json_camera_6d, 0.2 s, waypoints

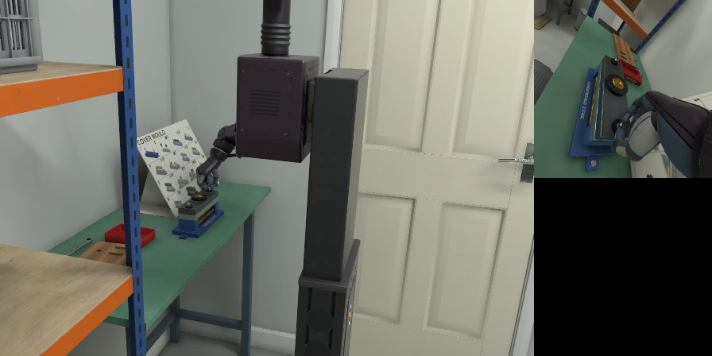R -205 43 1772, -4 96 29, -72 18 -67, 4, tips 14 27 90, 15 52 92, 5 36 62, -8 34 55, -18 33 50. Base. Camera 663, 4 -95 -30
{"arm": {"position": [-0.205, 0.043, 1.772], "rotation": [0.689, 0.237, -0.685, -0.724, 0.177, -0.667], "gripper": 0.004, "thumb": [0.014, 0.027, 0.090], "index": [0.015, 0.052, 0.092], "middle": [0.005, 0.036, 0.062], "ring": [-0.008, 0.034, 0.055], "little": [-0.018, 0.033, 0.050]}, "base": [0.000, 0.000, 0.000]}

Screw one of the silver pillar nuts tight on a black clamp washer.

{"arm": {"position": [-0.203, 0.042, 1.772], "rotation": [0.691, 0.236, -0.683, -0.722, 0.182, -0.668], "gripper": 0.004, "thumb": [0.014, 0.026, 0.089], "index": [0.015, 0.050, 0.091], "middle": [0.005, 0.036, 0.062], "ring": [-0.008, 0.034, 0.054], "little": [-0.018, 0.033, 0.049]}, "base": [0.000, 0.000, 0.000]}
